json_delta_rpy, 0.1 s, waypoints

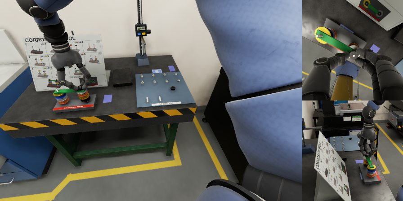R 753 92 126, 0 1 -100, 22 -98 -1, 16, tips 0 -20 176, 15 19 177, -15 19 178. Base. Camera 133 -34 530, 67 -27 -69, -38 -93 0

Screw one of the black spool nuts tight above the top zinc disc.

{"arm": {"position": {"x": 2.7, "y": 0.2, "z": -0.3}, "rotation": {"roll": -0.1, "pitch": 0.0, "yaw": -49.7}, "grip": 0.02, "thumb": {"thumb_x": 0.0, "thumb_y": 11.4, "thumb_z": -4.0}, "index": {"index_x": 0.0, "index_y": -6.1, "index_z": -2.0}, "middle": {"middle_x": 0.0, "middle_y": -7.4, "middle_z": -2.6}}, "base": {"forward": 0.1, "left": 0.0, "turn_left": 0.0}}
